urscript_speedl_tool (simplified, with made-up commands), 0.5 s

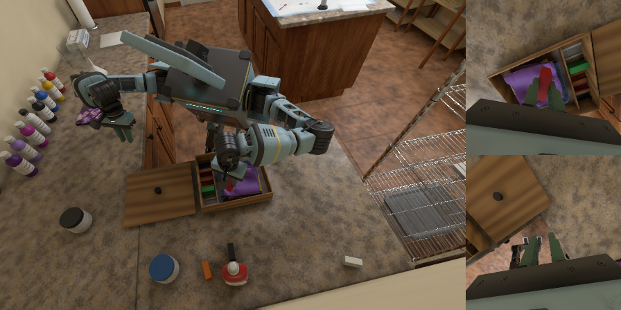R -462 669 563, -5 99 -16, -99 -2 17, 22. L -44 719 387, 0 100 0, -91 0 41, 19. Base. Camera 1763, -4 82 57, 100 5 0

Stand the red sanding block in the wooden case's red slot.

right: speedl(in_tool([0.000, 0.000, 0.000, 0.00, 0.00, 0.00]), a=5)
right: rq_move(204)
left: speedl(in_tool([-0.032, 0.103, 0.009, -0.01, -0.01, 0.71]), a=5)
left: rq_move(219)
set_base([0.000, 0.000, 0.000])
